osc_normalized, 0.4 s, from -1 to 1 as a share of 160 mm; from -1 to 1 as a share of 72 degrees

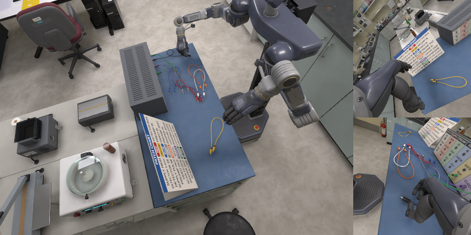R 389 -332 882, -24 11 -96, 45 90 0, 11, tips 17 29 106, 17 65 108, 6 43 74, -10 40 66, -21 39 59. L 376 432 1261, 0 0 -100, -100 0 0, 96, tips 15 12 123, 21 -106 124, 4 -106 125, -13 -107 122, -28 -104 102. Base. Camera 642 760 1994, -2 -47 -88, -96 27 -12

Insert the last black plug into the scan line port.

[-0.030, 0.015, -0.147, 0.001, 0.001, -0.010, 0.77, 0.000, 0.000, 0.000, 0.000, 0.000, 0.000, 0.000, 0.000, 0.000, 0.000, 0.000, 0.000, 0.000, 0.000, 0.000, 0.000, 0.000, 0.000, 0.000, 0.000, 0.000, -1.00, 0.000, 0.000, 0.000, 0.000, 0.000, 0.000, 0.000, 0.000, 0.000, 0.000, 0.000, 0.000, 0.000, 0.000, 0.000, 0.000, 0.000, 0.000]
